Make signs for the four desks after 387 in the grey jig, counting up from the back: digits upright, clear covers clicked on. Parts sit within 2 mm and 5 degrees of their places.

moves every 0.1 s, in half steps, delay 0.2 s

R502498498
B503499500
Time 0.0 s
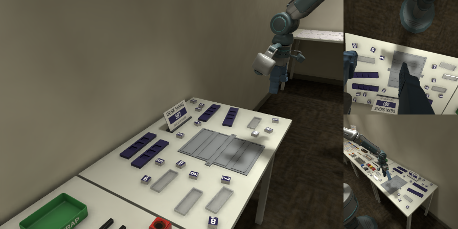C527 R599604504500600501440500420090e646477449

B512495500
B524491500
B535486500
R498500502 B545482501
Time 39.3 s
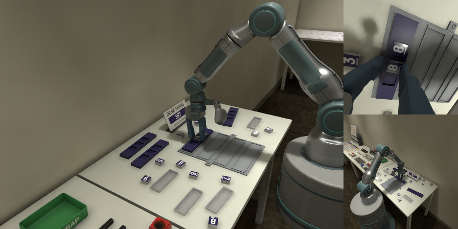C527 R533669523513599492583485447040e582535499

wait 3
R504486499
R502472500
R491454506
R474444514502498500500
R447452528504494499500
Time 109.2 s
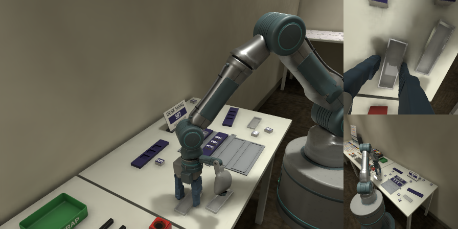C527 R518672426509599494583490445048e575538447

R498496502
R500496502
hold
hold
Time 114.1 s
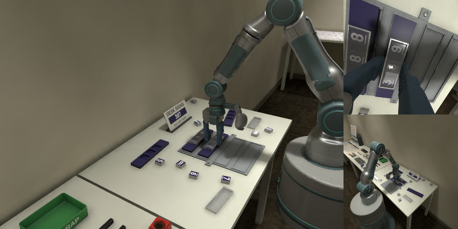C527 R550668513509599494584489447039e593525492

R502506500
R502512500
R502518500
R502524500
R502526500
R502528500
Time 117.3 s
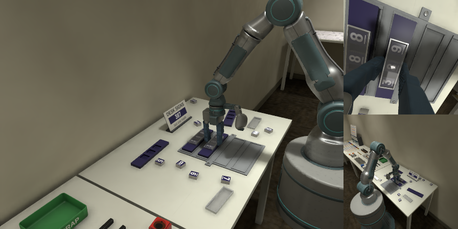C527 R550668513509599494584490447040e593525492

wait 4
R502498500
hold
hold
R502488500
R500474498
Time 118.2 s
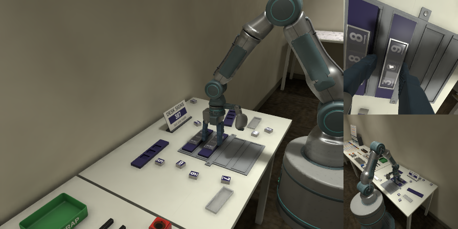C527 R550668513509599494584489447056e593526492

R487458495
R465448489
R426448481
R393458476
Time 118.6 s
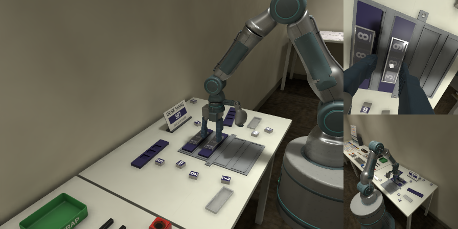C527 R547661512509599494584490447056e596523490

R371474471500498500500
R366488468
R364496468
R364502468500498502500
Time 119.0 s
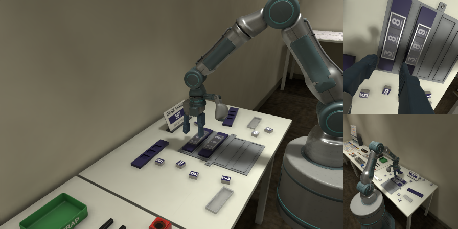C527 R522655506510599495584489448056e585529487

R367512470
R373522470
R397532477
R425540484
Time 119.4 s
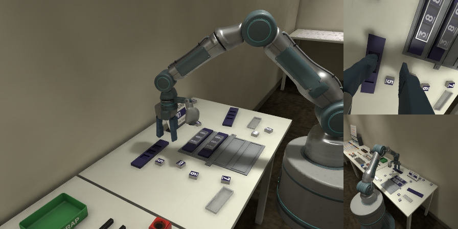C527 R494657500510599495585489448056e568545484

R457538491
R478532494498498502500
R494520499
R500512502
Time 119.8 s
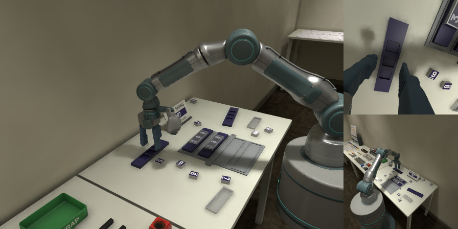C527 R482665497510599495585489449056e559556484

hold
hold
hold
hold
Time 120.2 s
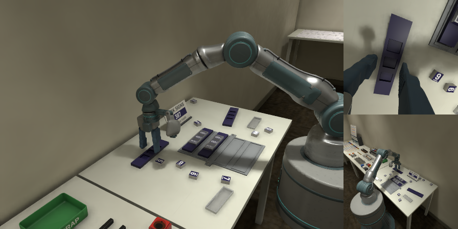C527 R482667497509599495585489449056e559557484

hold
hold
R502496502
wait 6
R502508500
R502518500500502500500
R502522502
R502516502
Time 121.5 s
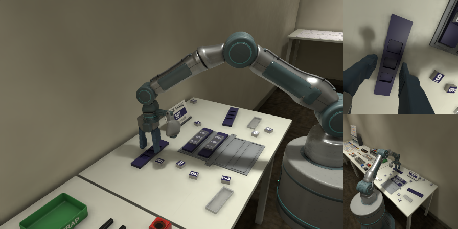C527 R482669497509599495585489449056e558558484

R502508502
R502502500
hold
hold
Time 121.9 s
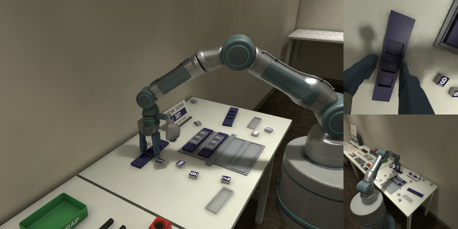C527 R482672497509599494585489448056e557560484

R502498502500500502483
hold
R500496502500500500500
hold
hold
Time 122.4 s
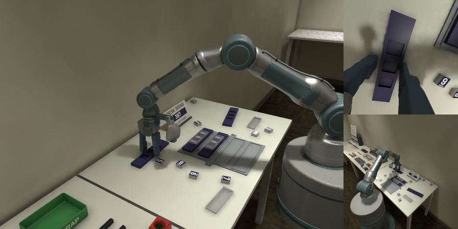C527 R482672497509599495585490448047e557559484

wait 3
R502484500
R504470501
R515448501
R535432503
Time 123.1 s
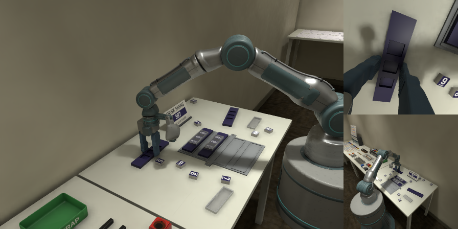C527 R482670497509599495585489448047e558558484

R575428504500500502500
R611440505
R638460505500502502500
R647478507
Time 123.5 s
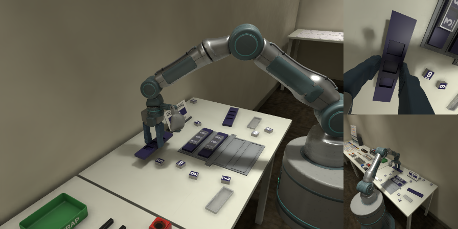C527 R492658498508600495585491448047e570542484

R649490509
R649494507500500500500
R651498506
R651504506500502500500
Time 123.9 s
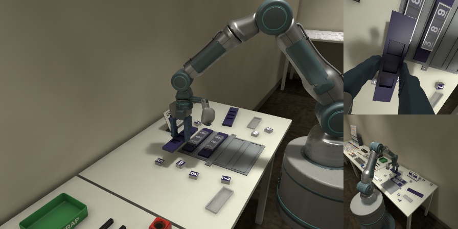C527 R521654499506600495585492448047e589526483

R647514507
R641522508
R618534505502500500500
R587542504
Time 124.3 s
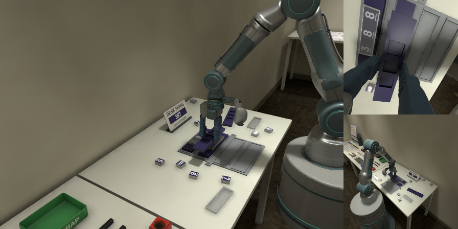C527 R551656501505600495585493447047e605517483

R547544502
R521536502
R504522499
R502512500
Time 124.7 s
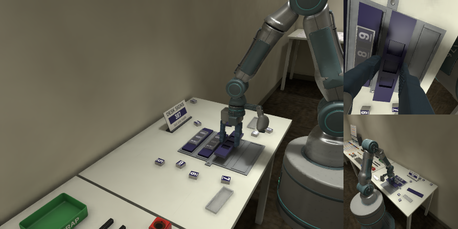C527 R567665501505600495585493447047e605518485

hold
hold
hold
hold
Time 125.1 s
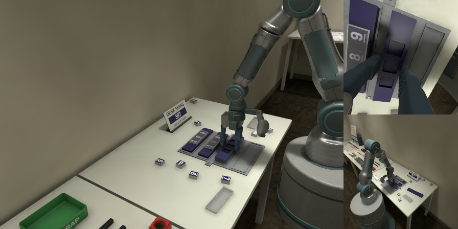C527 R567668501505600496585493447047e603519486

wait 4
R502498498
hold
hold
hold
R502504500498502502500
R502510500
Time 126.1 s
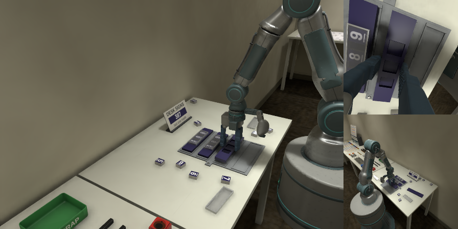C527 R567668501505600496585493447047e603519486

R502508500
R502504500
R504500499500500500500
R506500501
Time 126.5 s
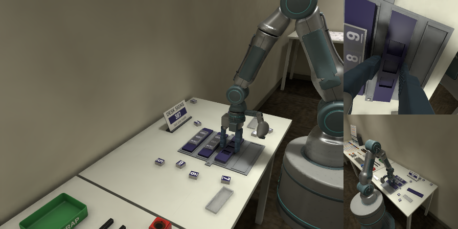C527 R567670501504600495584494446047e601520487

R506498501
R506498501500502498500
R504498499
R502500500499502496500
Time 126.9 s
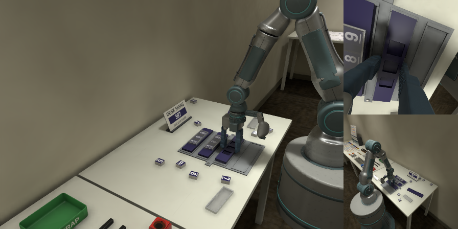C527 R567670501505600495584493447047e601520487

R502502498499502494500
R500502498
hold
R500500498498500498500
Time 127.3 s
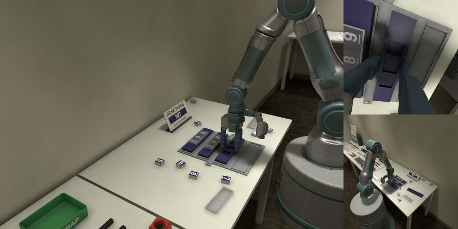C527 R567670501508600495584491446047e600521488

hold
hold
R502502500500500500510
R502502500500500500507
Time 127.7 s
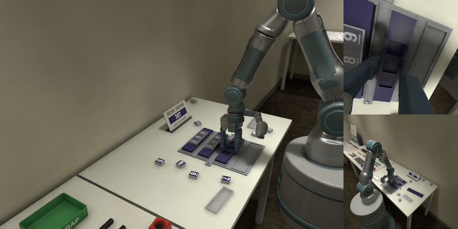C527 R567670501508600494584490446047e600521488

hold
hold
hold
hold
